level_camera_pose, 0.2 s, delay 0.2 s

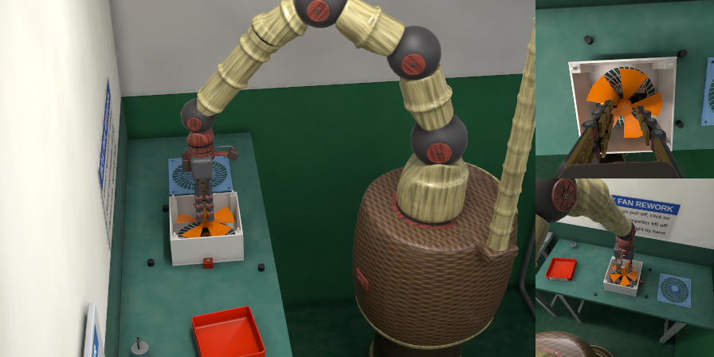R -162 1236 1580, 1 100 0, -12 0 99, 41. Base. Camera 1344, 0 59 81, 100 0 0
R460809645501600500488500599041 B500500500

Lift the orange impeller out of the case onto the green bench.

R459812645501600500488500599018
